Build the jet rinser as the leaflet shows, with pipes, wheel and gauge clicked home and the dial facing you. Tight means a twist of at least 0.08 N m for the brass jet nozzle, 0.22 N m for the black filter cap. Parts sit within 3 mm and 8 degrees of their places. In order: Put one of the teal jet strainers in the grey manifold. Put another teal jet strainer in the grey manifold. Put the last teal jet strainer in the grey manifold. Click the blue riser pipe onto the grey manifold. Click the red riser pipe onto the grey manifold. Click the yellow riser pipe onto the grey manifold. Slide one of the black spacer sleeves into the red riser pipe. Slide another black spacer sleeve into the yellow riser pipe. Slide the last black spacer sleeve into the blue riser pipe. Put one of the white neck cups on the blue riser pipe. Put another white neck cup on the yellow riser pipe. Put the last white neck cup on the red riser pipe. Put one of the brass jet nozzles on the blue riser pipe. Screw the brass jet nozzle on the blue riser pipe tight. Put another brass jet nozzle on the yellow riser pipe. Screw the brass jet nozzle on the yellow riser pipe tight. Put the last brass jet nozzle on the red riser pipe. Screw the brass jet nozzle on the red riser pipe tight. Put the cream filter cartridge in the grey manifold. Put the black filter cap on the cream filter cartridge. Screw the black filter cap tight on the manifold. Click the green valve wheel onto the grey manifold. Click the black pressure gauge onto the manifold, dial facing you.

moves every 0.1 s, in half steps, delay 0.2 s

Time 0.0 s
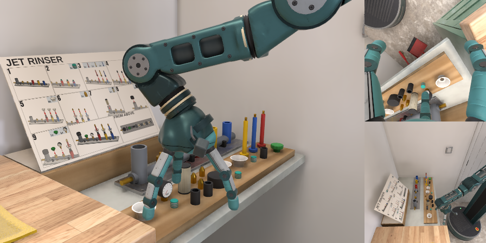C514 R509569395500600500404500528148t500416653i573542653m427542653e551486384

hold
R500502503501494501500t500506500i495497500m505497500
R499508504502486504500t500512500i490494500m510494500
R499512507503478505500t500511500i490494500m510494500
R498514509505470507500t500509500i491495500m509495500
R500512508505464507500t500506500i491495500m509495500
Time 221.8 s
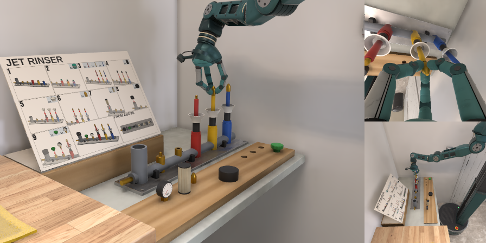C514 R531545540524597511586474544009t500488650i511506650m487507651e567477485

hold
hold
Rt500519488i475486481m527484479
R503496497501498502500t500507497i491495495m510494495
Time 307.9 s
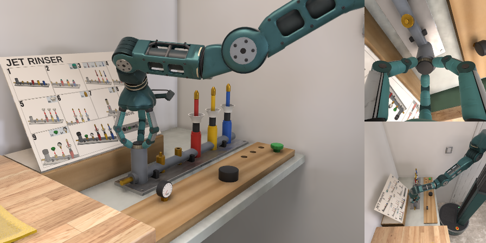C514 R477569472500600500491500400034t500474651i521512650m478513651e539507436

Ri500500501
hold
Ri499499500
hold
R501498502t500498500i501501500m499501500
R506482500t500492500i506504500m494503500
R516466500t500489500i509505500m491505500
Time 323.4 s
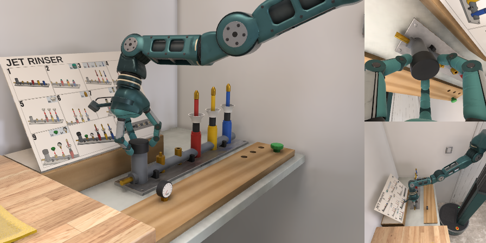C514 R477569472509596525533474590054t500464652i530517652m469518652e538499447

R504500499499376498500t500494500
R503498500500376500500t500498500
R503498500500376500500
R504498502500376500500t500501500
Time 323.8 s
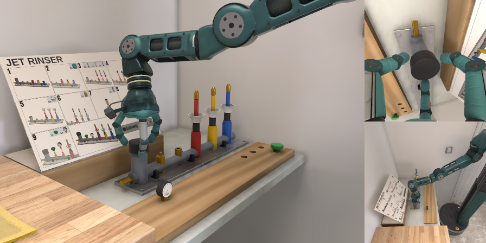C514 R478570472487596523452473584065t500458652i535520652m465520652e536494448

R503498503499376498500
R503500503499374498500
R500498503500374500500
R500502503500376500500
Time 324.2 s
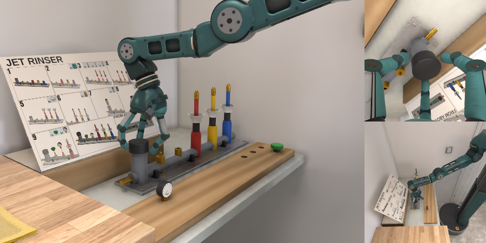C514 R478569472474597504405474517065t500458652i535520652m465520652e534491448

R500500503500376500500
R497498503500376500500
R497502503501376502500
R494500502501376502500
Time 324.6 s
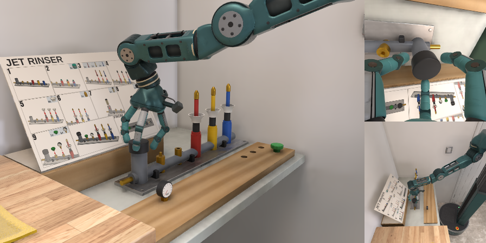C514 R478569472480596483426474438065t500458652i535520652m465520652e536496447

R496502501502376499500
R494498500502376499500
R496500498500374500500
R496500498500376503500
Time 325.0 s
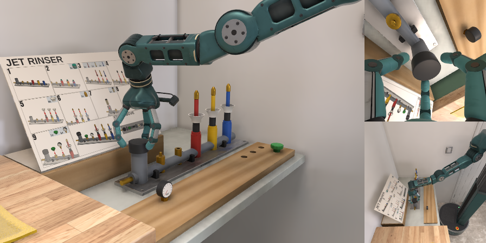C514 R477569473501597474500474403065t500458652i535520652m465520652e537499446

R499502498501376502500
R499500498501384502500
R497500500500424500500
R498500501500470500500
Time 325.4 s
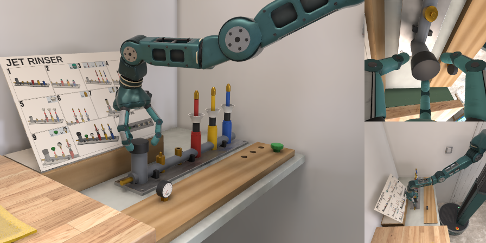C514 R477569472520597483573474437065t500458652i535520652m465520652e539502445

hold
hold
hold
hold
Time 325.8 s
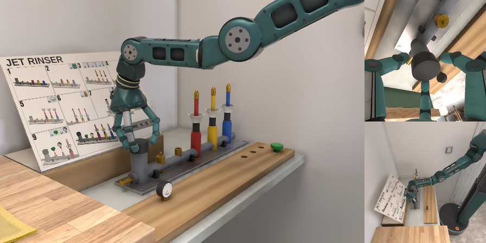C514 R477570472522597486581474448065t500458652i535520652m465520652e539502446

hold
R503498500
hold
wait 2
Rt500505500i496498500m504498500
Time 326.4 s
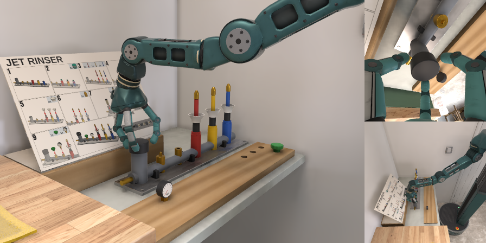C514 R477569472522597486581474447065t500458652i535520652m465520652e540503446

Rt500510500
R500500500500502500500t500506500m504498500
Rt500504500i497498500m504498500
R500500500500502500500t500499500i497498500m504498500
R500500500500502500500m504498500
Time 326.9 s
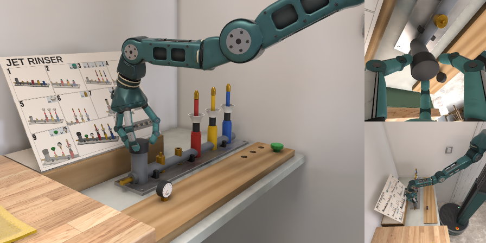C514 R477569472522597486581474447055t500465652i532518652m468518652e540503446

Rt500507498i493496498m508495497
R500500500500510500500t500522492i476486489m525485488
R501500502500548500500t500534484i463478476m539477475
R504498502500588500500t500535482i460477472m542476471
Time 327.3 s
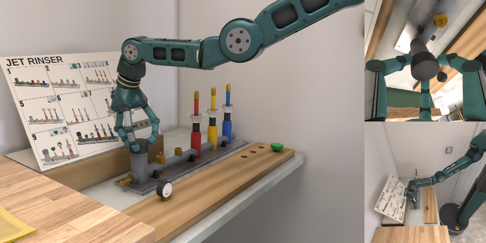C514 R477569472522597486580474446050t500466652i528516652m471517652e539502446

R505498503500614500500t500533484i461478474m541477473
R507496502500622500500t500531485i462479475m539477474
R507496502499626498500t500530486i463479476m538478475
R506496500499626498500i464480477m538478476
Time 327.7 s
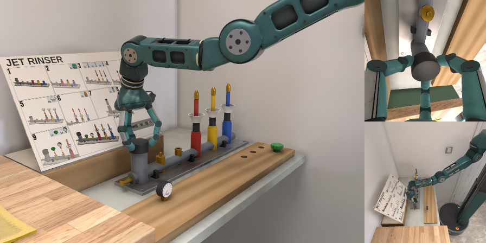C514 R477570472509597476534474409047t500469651i527516651m472516652e539502445

R506496500499624498500
R506496498500624500500t500529487i464480478m538479476
R506496498498624501500i464480478
R503496497498624501500
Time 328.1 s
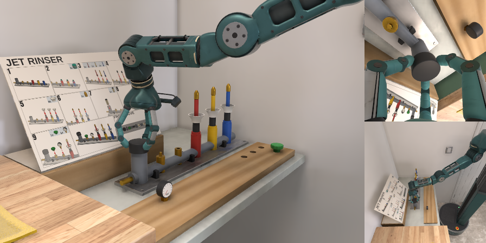C514 R478570472487597478452475416047t500469651i527516651m472516652e537498446

R503496497498626501500i465481478m537479477
R503496497498626501500
R502496499498626501500
R500496497497624503500t500528487i465481478m537480477
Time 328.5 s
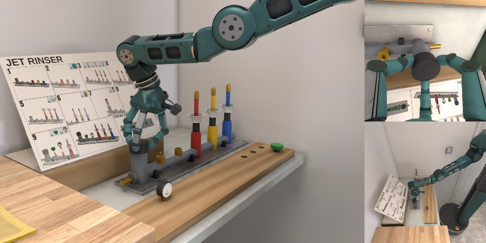C514 R478570472475597497405474483047t500469651i527516651m472516652e535495447

R500496497498626501500t500528488i465481479
R499496498500626503500i465481479
R500496500500626503500i464481478m537480477
R498496501500626503500i464481478m537480477
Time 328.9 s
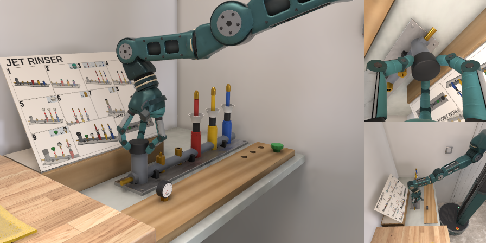C514 R478570471481597517426474562047t500469651i527516651m472516652e535493448

R498496501500626503500i464481478m537480477
R498496501500626503500i464482479m537480478
R500498503501628502500i465482479m536481478
R500498503501620502500t500528488i465482479m536481478
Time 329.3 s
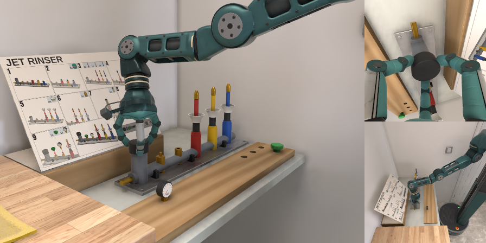C514 R477570471501597526499474597047t500468651i527516651m472516652e537497448

R501496502501578502500i465482479m536481479
Ri465482479m536481479
R503496500501506502500i465482479m536481479
Ri465483480m536482479
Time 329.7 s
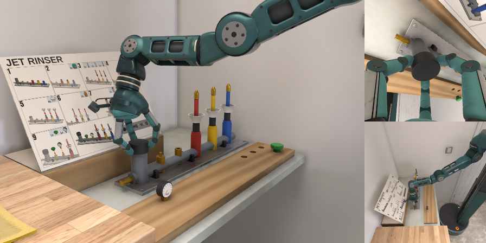C514 R477570472516597520560474576047t500468651i527516651m472516652e539500447

Rt500521492i473486486m528486486
Rt500507498i490495497m510495497
R503496500502498499500t500499500i500500501m500500501
Rt500499500i501500500m499501500
